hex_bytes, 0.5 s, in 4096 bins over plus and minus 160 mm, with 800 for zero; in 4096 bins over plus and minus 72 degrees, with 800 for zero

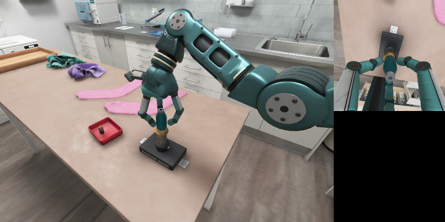R -21 304 374, 0 100 0, 80 0 60, 40, tips 0 -29 152, 25 14 152, -24 14 152. Base. Camera 460, -1 60 80, 100 2 0

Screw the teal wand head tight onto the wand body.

8017FF8007FA7FF4A1BA4800800800800800800800800800800800800
